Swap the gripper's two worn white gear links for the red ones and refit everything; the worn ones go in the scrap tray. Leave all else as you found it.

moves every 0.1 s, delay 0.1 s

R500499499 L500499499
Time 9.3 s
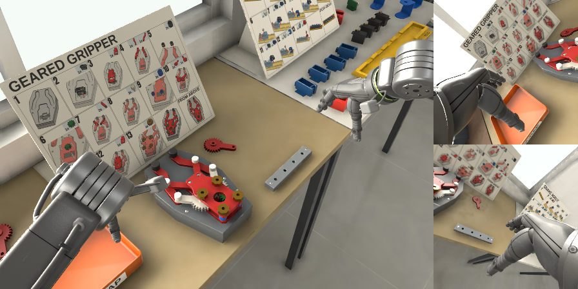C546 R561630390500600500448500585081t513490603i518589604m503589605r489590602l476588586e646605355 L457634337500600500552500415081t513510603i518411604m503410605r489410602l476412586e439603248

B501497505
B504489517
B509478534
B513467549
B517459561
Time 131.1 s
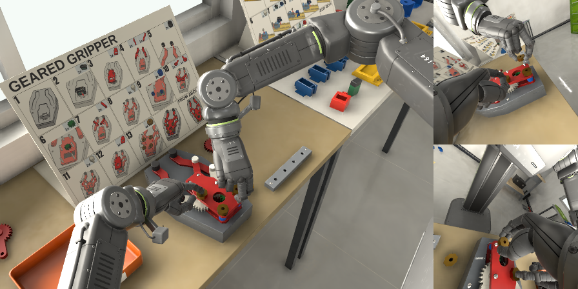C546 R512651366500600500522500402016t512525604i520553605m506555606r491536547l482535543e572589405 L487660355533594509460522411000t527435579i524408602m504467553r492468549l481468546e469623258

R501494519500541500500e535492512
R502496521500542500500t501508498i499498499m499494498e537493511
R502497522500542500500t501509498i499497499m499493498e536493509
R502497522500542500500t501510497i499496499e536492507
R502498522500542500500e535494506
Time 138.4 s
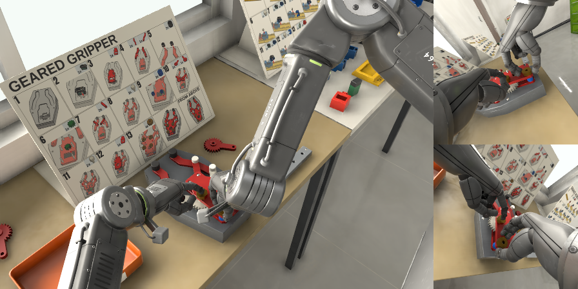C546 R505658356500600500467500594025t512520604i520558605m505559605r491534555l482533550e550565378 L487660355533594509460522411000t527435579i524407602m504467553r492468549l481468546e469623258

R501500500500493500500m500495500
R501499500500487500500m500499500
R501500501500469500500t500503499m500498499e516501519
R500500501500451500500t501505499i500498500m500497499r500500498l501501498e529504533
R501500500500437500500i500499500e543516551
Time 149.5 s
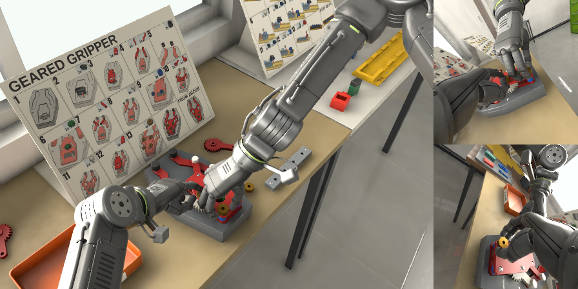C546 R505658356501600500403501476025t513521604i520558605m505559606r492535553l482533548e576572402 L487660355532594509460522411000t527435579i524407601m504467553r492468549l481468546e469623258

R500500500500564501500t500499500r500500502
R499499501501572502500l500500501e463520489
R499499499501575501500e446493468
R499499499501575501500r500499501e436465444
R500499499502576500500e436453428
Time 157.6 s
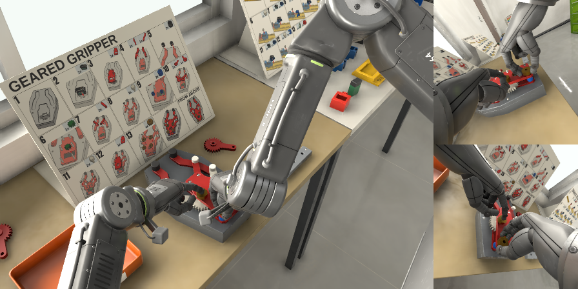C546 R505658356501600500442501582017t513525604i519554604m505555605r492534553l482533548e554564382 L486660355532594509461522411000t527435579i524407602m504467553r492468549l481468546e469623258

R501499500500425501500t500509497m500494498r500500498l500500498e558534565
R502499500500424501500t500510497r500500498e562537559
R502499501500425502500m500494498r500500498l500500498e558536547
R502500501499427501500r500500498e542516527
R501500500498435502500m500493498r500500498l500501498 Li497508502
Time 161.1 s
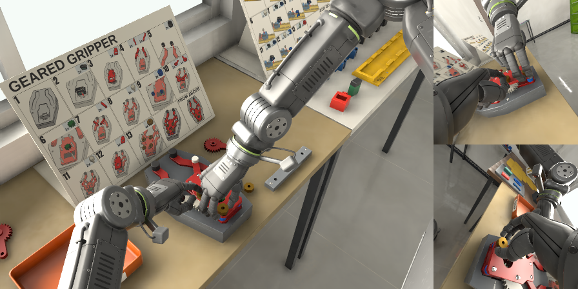C546 R505657356500600501416501446024t514521604i520556605m505558605r491536548l481535544e572563395 L487660355533594509461522411000t527435579i524408602m504467553r492468549l481468546e469623258

R502500498499516500500e505507507
R501500499500516500500l500499501
R500500499500517500500t499499500i500501500r500499502l500500501
R499499500500519500500i500502500r501498503l501498503e512532522
R500500500500533500500r500499505l501499503
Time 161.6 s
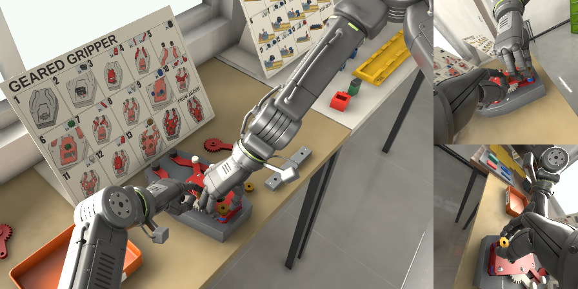C546 R505657356501600500406501465024t513521604i520557605m505558605r492534551l481534546e575569400 L487660355532594509461522411000t527435579i524408602m504467553r492468549l481468546e469623258

R500500500501551500500r500500504l500500502
R500499501501566501500l501499502
R499498500501574502500r500500502l501499502e459516485
R499499499501575502500e444487463
R500500498501576501500l500500501e436461440
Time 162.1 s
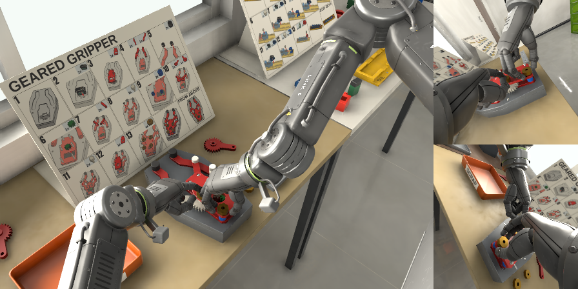C546 R505658356501600499411502546025t513521604i520558605m505558605r492533555l482533549e566579400 L487660355532594509461522411000t527435579i524408602m504467553r492468549l481468546e469623258

R500500499502576500500e438452425
R501499500503574500500e447456421
R501498501503555500500e465472441 Li497508503
R501498500502532500500
hold
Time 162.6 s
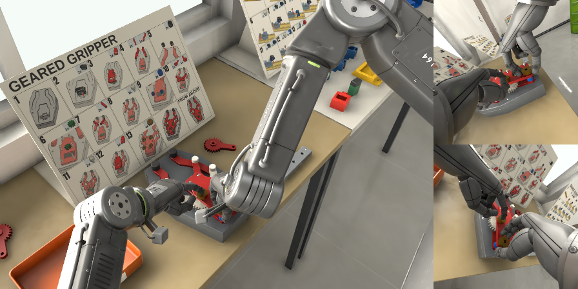C546 R505657356500600500478500597025t513521604i520558605m505558605r492533556l482533550e548565376 L486660355533594509460522411000t527435579i524407602m504467553r492468549l481468546e469623258

hold
hold
hold
R501500501500499500500t500505500i500496500m500495500
R501500501500497500500
R501500501500493500500
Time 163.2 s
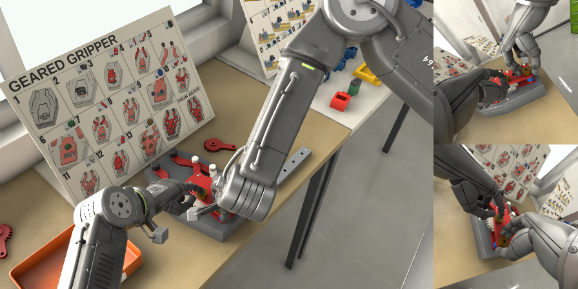C546 R505657356500600500481500598021t513523604i520556605m505556605r492533556l482533550e548564375 L486660355533594509461522411000t527435579i524407602m504467553r492468549l481468546e469623258

R501500500500487500500i500501500m500499499
R501500500500468500500t500506498i499499499m500497498r500501498l500500499 Li497509502
R501500500500449500500t500509497i499497499m500496498r500500497l501500498e527506537
R501500500500434500500t500509497e540514553
R502500500499427500500i500497500m500495499r500500498l501500498e553530566 Li497509503
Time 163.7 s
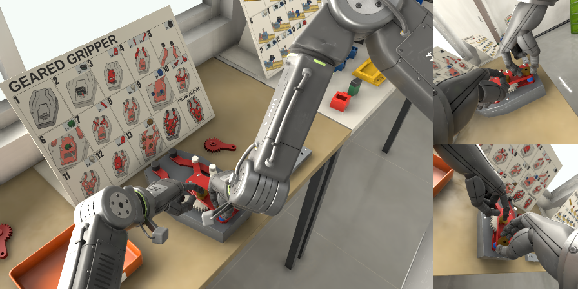C546 R505658356501600500445500584016t514526604i519554604m505555605r492534553l482533548e554565384 L487660355533594509460522411000t527435579i524407601m504467553r492468549l481468546e469623258

R502500500499425500500t499509498r500500498l500500498e561538566
R502500501500424501500i500497499r500500498l500500498e562538557 Li497509503
R502500502500425501500t498510497i500496499m500494498r500500498l500500498e555531542
R502500501499427501500r500500498
R501500501498437502500r500500498l500501498e513484499
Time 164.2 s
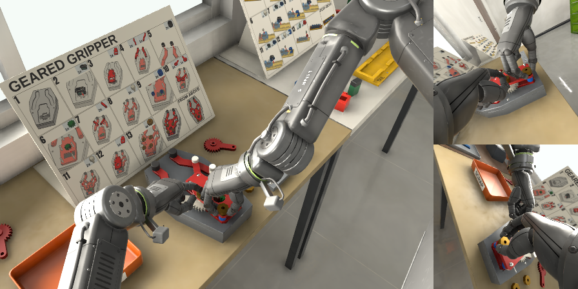C546 R506658356503600501400503496014t514527604i520553605m505555605r492533551l482533545e575576403 L487660355532594509460522411000t527435579i524408602m504467553r492468549l481468546e469623258

R498499502498450503500e502486495
R496499502498460503500
R496499502499464502500r500501499l500501499
R498499501499457501500e506554519
R499500501499445500500
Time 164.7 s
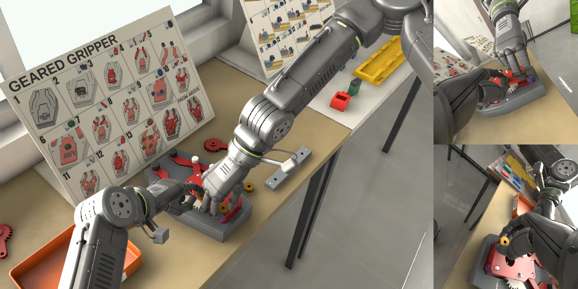C546 R505658356501600502429502430014t516526604i520553605m505554605r492534548l482535543e578580406 L487660355532594509461522411000t527435579i523408602m504467553r492468549l481468546e469623258

R499500501498433500500e481554503 Li498508503
R499499500497427500500t495510497m500496499r500501499
R499499499497424500500e454528481 Li499508503
R499500498498424499500t494509498i499495499m500495499e444507470
R498499498498438499500e450493469 Li498507502
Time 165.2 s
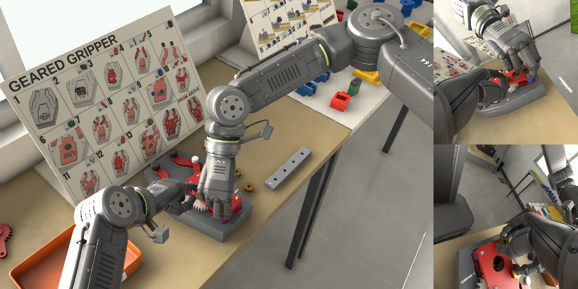C546 R506658357500600501517501401014t515527604i520553605m505554605r492535547l482535543e566595403 L486660355533594509461522411000t527435579i524408603m504467553r492468549l481468546e469623258

R498499498499461499500
hold
hold
Rt494506498i499498499m500497499r499501499
Rt495504498i499499499r499501500
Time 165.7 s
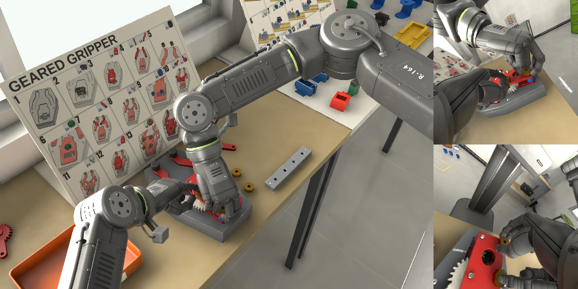C546 R505658357500600501549500413015t515526605i520553605m505554605r492535547l482535543e558593398 L487660355533594509461522411000t527435579i524409602m504467553r492468549l481468546e469623258

Rt497503499m500498500 Li498506501
R499500498500501500500t500501500i500499500m500499500r501500500
R499500498500504500500t501500500i501500500m500501500r501499500
R500499498500507500500t500499500i500501500
R500499499499515500500t499499500i500502500m500502500e509497506 Li497508503
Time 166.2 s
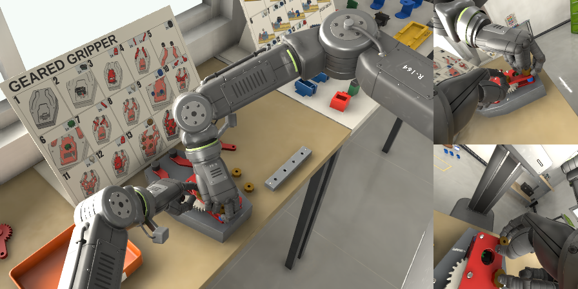C546 R505658357500600501547501412018t516524605i521554605m505555606r492535547l482535543e558593398 L486660355533594509461522411000t527435579i524408601m504467553r492468549l481468546e469623258

R501499499500534500500t499498500i500503500m500503500
R501499500500553500500t499497500i500503500m500503500e536487520
R501499500500567500500 Li497507503
R501498500500573501500
R501498500499575501500t499499500r500499502l500498502
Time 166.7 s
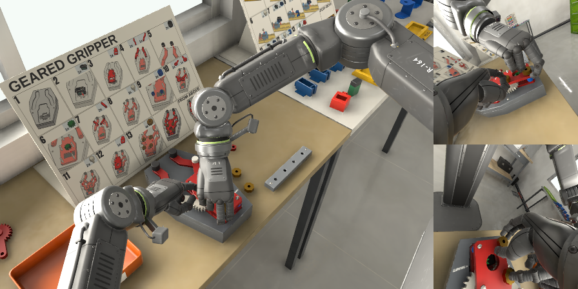C546 R505658356501600502491502400025t515521605i520558605m505559606r492535547l482535543e570587405 L486660355533594509461522411000t527435579i524408602m504467553r492468549l481468546e469623258

R500498498499572502500t498499500r500499505l500498504 Li497507502
R501497498498556502500l500499504 Li497506502
R501497498498538502500
R502498500498525501500i500501501r499500502e487456470 Li498507502
R502499501499519500500r499500503l501500503e490473479 Li498506502
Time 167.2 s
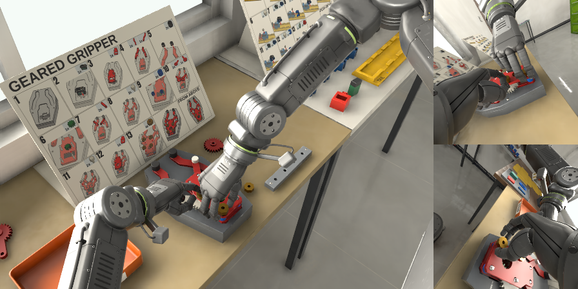C546 R505657356501600501421501439026t513520605i520558605m505559606r492534552l482533547e572565397 L487660355533594509461522411000t527435579i524407602m504467553r492468549l481468546e469623258

R502500500500516500500r500500502l501499502e496489491
R501500498500516500500r500500502l500500501e506510509 Li497507502
R501500498500516500500l500500501
R500499499500517501500
R500499500500520501500
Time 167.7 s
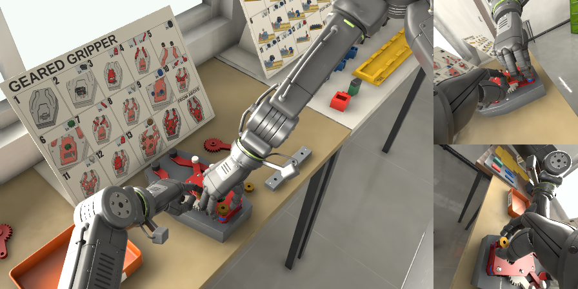C546 R505657356501600500408501461027t513520605i520559606m505559606r492534555l482533550e574567399 L487660355533594509460522411000t527435579i524408602m504467553r492468549l481468546e469623258

R500500500500535500500e508544523
R500500501500553500500
R500499501501567501500e477534502
R499499501501574501500e457511482
R499499498501575501500e441481459 Li498507502
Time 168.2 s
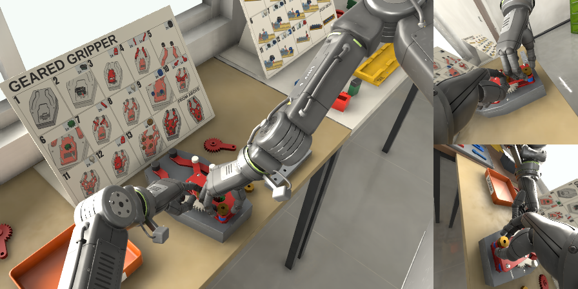C546 R505658356502600500402502518026t513520605i520559606m505559606r492534556l482533550e571580403 L487660355532594509460522411000t527435579i524408602m504467553r492468549l481468546e469623258

R499500498501576501500e435458437
R501499499502576500500e438451423
R501499501503573500500e449458423
R502499501503553500500
R501499500502530500500e481488467
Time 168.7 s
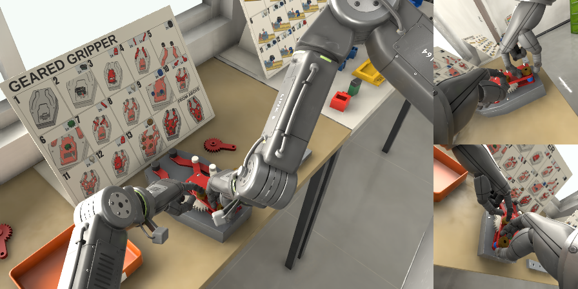C546 R505658356500600499471501596026t513520605i520559606m505559606r492534556l482533550e549566378 L486660355533594509461522411000t527435579i524407601m504467553r492468549l481468546e469623258

hold
hold
hold
hold
R501500501500499500500t500506500i500494500m500494500 Li497508503
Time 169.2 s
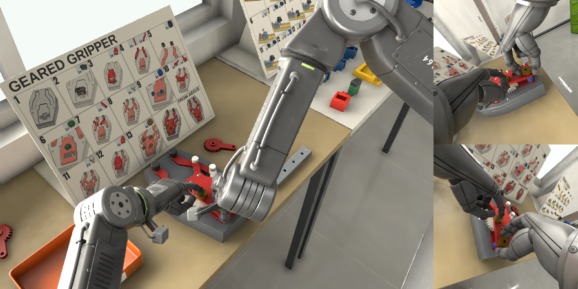C546 R505658356500600500481500598026t513520605i520558606m505559606r492534556l482533550e548564374 L486660355532594509461522411000t527435579i524407602m504467553r492468549l481468546e469623258

R501500501500497500500t500506499i499496499m500497499
R501499500500493500500t500503500m500498500
R501499500500487500500t500502499i500497499m500498499
R501499500500468500500t500506498i500495499m500495498r500500499l500500499
R501500500500449500500t500511497i499493499m500493498r500500497l501500498e528507538
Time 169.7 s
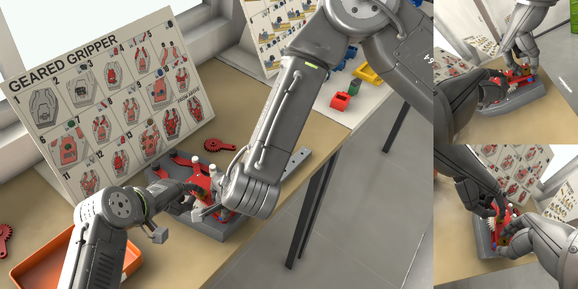C546 R505658356500600500468500595017t513525604i520554605m505555605r492534555l482533550e549563376 L486660355533594509460522411000t527435579i524407602m504467553r492468549l481468546e469623258

R501500500500434500500t500511497e541515554
R502500500499427500500l501500498e553531566
R502500500499425500500r500500498l500500498e561538566
R502500500499424501500r500500498l500500498e562538557
R502500501499426501500r500500498l500500498e554532542 Li497508502
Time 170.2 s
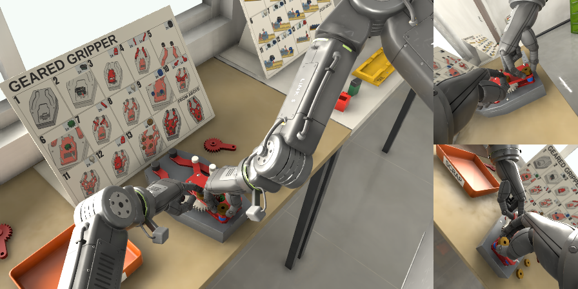C546 R505658356503600500401502517015t514526604i519552605m505554605r492534551l482533546e568573399 L487660355532594509460522411000t527435579i524408602m504467553r492468549l481468546e469623258

R502500501499428501500 Li497508502
R501500501499438502500r500500498l500501498e513485499
R499499502499450503500e503485495
R497499502499460503500
R497499501499464502500i500495498m500494498r500501498l500501499
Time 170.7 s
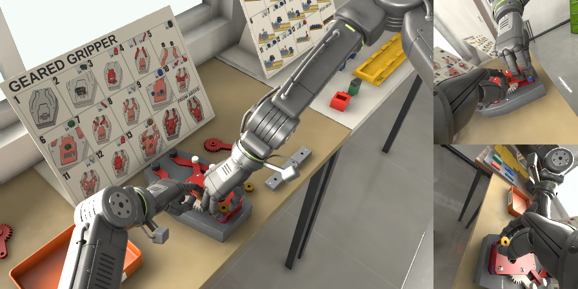C546 R505658356501600502418502443015t515526604i519553605m505554605r492534549l482534544e576573403 L487660355532594509460522411000t527435579i524407602m504467553r492468549l481468546e469623258

R498499501499458501500
R499500501498446500500t496509497m500495498l500501499e496560514
R500499501498434499500
R499499500497427499500e466543492
R499499499497424500500r500501499 Li498509503
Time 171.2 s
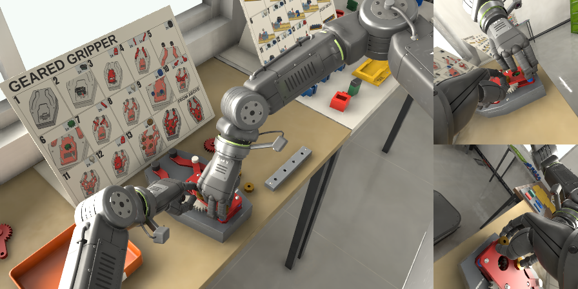C546 R505658357501600503473503404015t515526604i520553605m506555605r492534548l482535543e573592407 L487660355532594509461522411000t527435579i524408602m504467553r492468549l481468546e469623258

R499499499497424500500e446510472
R499499498498436500500e451494470
R499499498499459499500 Li498508503
hold
R500499499500493499500
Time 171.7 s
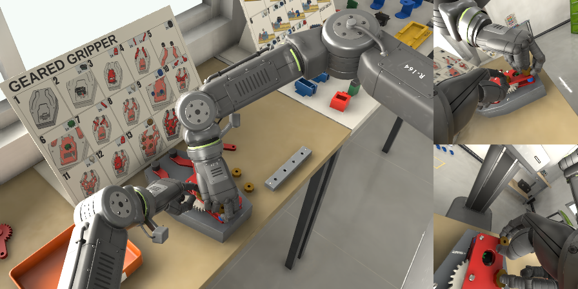C546 R505658357500600500548500412015t514526604i520553605m506554605r492535547l482535543e558593398 L486660355533594509461522411000t527435579i524408602m504467553r492468549l481468546e469623258

hold
Li497507502
hold
Rt497507498i499496499m499496498r500501500
R499499498500502500500t499502500i500499500m500499500r500501500
R499499498500504500500t500499500i500501500m500501500r500499500
R499499498500507500500t500499500i500501500m500501500r500499500
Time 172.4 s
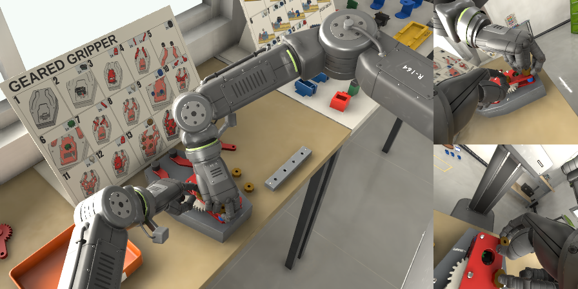C546 R505658357500600501548501412017t515525604i520554605m506555605r492536547l482535543e558593398 L487660355533594509461522411000t527435579i524408602m504467553r492468549l481468546e469623258

R500499499499513500500t499498500i500502500m500502500e508497505
R501499499500532500500t499498500i500502500m500502500
R501499500500551501500i500502500m500502500e533488519
R501499500500566500500
R501498501500573501500i500501500m500501500r500500501l500499501
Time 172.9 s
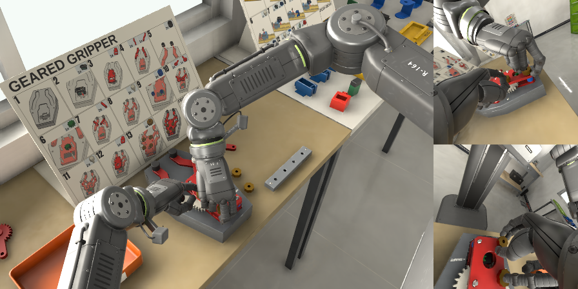C546 R505658357500600502503502400022t514522604i520556605m506558605r492535547l482535543e567590403 L486660355533594509460522411000t527435579i524408602m504467553r492468549l481468546e469623258

R501498500499576501500i500501500
R500498498499573502500t499499500i500502500r500499503l501498502
R501497497498557502500l501499504
R501497497497539502500t499499500
R502498500498526501500t499499500r499501503e486453469
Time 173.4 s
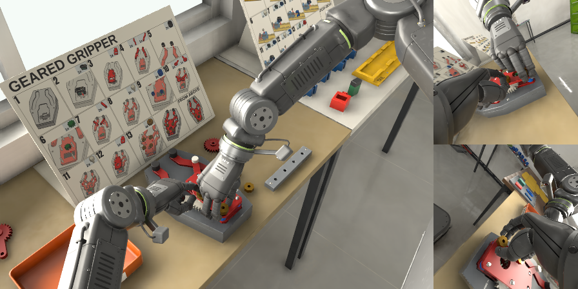C546 R505658356501600502427502432025t513521604i520558605m506558605r492534550l482533546e574569400 L487660355533594509461522411000t527435579i524408602m504467553r492468549l481468546e469623258

R502499500499520500500r500500503l500500501e488470477
R502499500500517500500l500500501e495486489
R501500498500517500500r500500502l500500501e506510509
R500500499500517500500l500500501
R500500500500518501500r500500502l500500502 Li498507502
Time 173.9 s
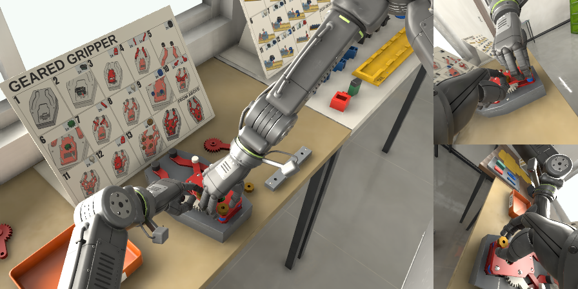C546 R505657356501600500411501454025t513520604i520558605m506558605r492534554l482533548e573565397 L487660355533594509460522411000t527435579i524408602m504467553r492468549l481468546e469623258

R500499500500523500500e514536524
R500500500500539500500
R500500501501556500500
R500499501501569501500e472529497
R499498500501574502500e453505477
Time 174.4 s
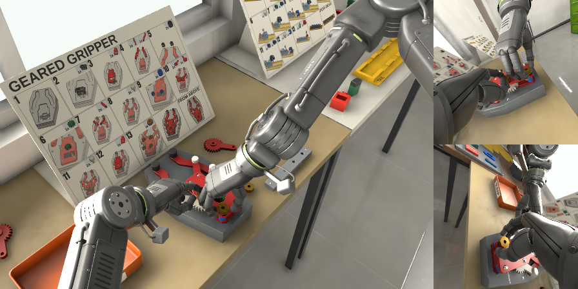C546 R505658356502600500400502502025t513520604i520558605m506558605r492534555l482533550e573579404 L487660355532594509461522411000t527435579i524408602m504467553r492468549l481468546e469623258

R499499498501576502500e440477456
R500499498502576501500e435457435
R501500499502576500500e439451421 Li497507502
R501499500503569500500e452460426
R501498500502549500500
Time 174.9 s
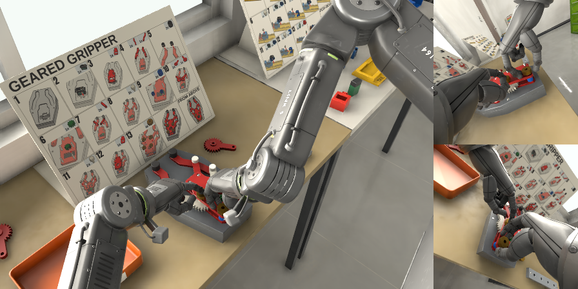C546 R505658356500600499460501591025t513520604i520558605m506558605r492534555l482533550e551567381 L486660355533594509460522411000t527435579i524407602m504467553r492468549l481468546e469623258

hold
hold
R501500501
hold
Li497508503
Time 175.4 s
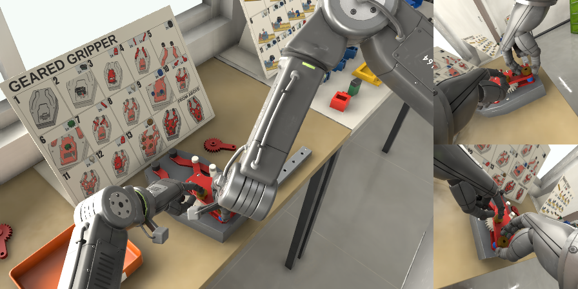C546 R505657356500600500482500598025t513520604i520558605m506558605r492534555l482533550e548565375 L487660355532594509460522411000t527435579i524407601m504467553r492468549l481468546e469623258

hold
Rt500503500i499497500m500496500
R501500500500498500500t500504500i499495500m500495500
R501500500500496500500
R501500500500492500500t500501500i500501500m500499500
R501499500500484500500t500504499i500499500m500497499r500500499l500500499e506494503
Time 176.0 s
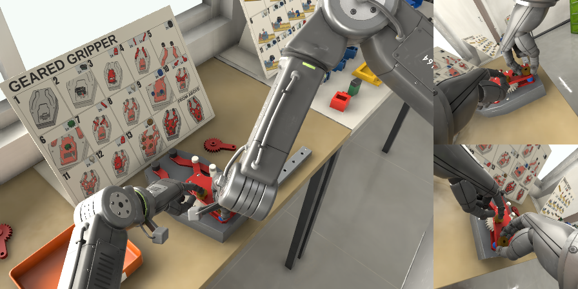C546 R505657356500600500478500598019t513523604i520555605m506555606r492534555l482533550e548564375 L487660355533594509460522411000t527435579i524408602m504467553r492468549l481468546e469623258

R501500500500464500500t501508498i500497499m499496498r500500497l501500498
R501500500500445500500t500505498i500498499m499497498e530508540
R501500500500432500500t500504499l501500498e543518557
R501499500499427500500t499505499i500499500m500497499r500500498l500500498e556534569
R501499500499425501500t499506499m501496499r500500498l500500498e562539565 Li498509503
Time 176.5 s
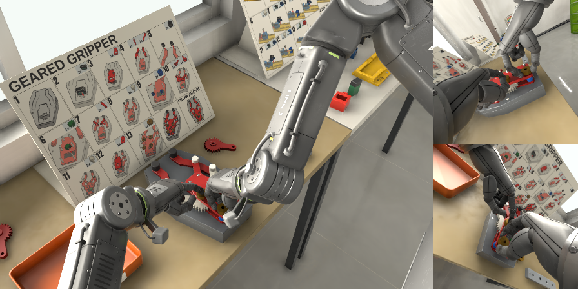C546 R505658356502600500420501561017t514525604i520554605m505555605r492534552l483533547e559567390 L487660355532594509460522411000t527435579i524407602m504467553r492468549l481468546e469623258

R502499501500425501500t498507498i499497499r500500498l500500498e562539555
R502500501500426501500t498508498m500496499r500500498l500500498e551528538
R502500501499429501500r499500498
R500499501498440502500t498509497i500496499m500494498r499500498l500501498e511483498 Li497508502
R498498502498452503500t499507498i500495499m500493498r500501498e504492499
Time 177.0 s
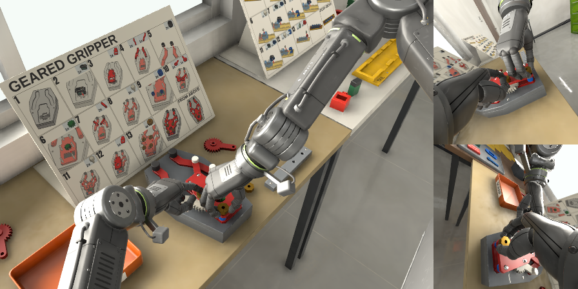C546 R506658356503600502406504465015t513527603i519554604m505555605r492534549l482533544e576573403 L487660355533594509461522411000t527435579i525408602m504467553r492468549l481468546e469623258

R496498502498461503500m500492498e507523511
R497499502499463502500e510547519
R499499502499455501500
R500499501499444500500t496510497i499497499m500496498r499501499l500501499
R499499501498433500500e477549499
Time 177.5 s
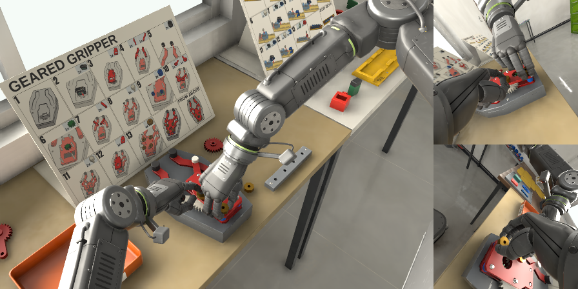C546 R505658356501600503442503418015t516525604i520553605m505553605r492535547l482534543e578588408 L487660355532594509461522411000t527435579i524408602m504467553r492468549l481468546e469623258

R499499500497427499500
R499499499497424499500t495508497r500501500e452523479
R499499499498424499500e445498469 Li498508503
R499499499498441500500e452486470
R499498498499464500500
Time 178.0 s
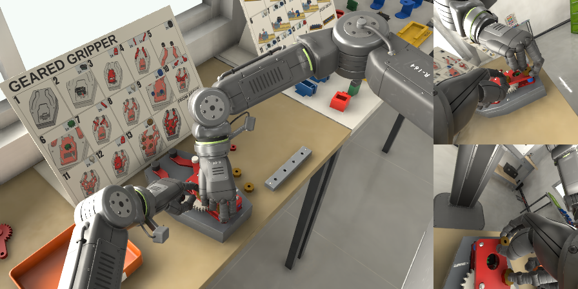C546 R505658357500600500542500409015t514526603i520553604m505554605r491536547l482535543e561594400 L486660355533594509461522411000t527435579i524408602m504467553r492468549l481468546e469623258

R499499498499484499500 Li498507502
hold
Rt495509498
R499499498
Rt497506498i500498499m500497499
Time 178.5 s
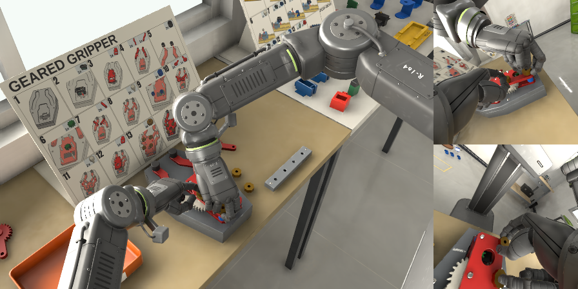C546 R505658357501600500550500413016t514525604i519553604m505554605r491536547l482535543e558593398 L487660355533594509461522411000t527435579i524409602m504467553r492468549l481468546e469623258

R499499498500502500500t500502499i500499500m500499500
R499499498500504500500t500499500i500501500m500501500 Li498506502
R499499498500508500500t500499500i500502500m500501500
R500499499500517500500t499498500i500502500m500502500 Li497506502
R500499499501536500500i500502500e525493515
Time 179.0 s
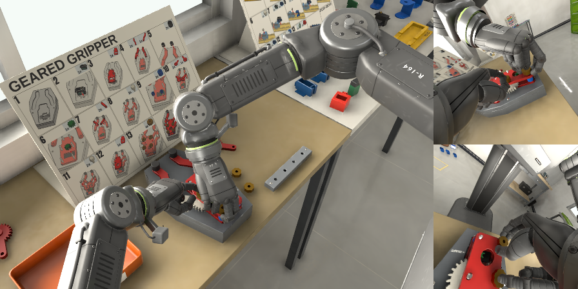C546 R505657356500600500539500408021t515522604i520555605m506556605r491536547l482535543e559593398 L486660355533594509461522411000t527435579i525407602m504467553r492468549l481468546e469623258

R501498500501555500500e536486520
R501498500500568500500
R501498500499574501500e544470516 Li497507502
R501499499499576501500e534458505
R501498498499570502500i500499500
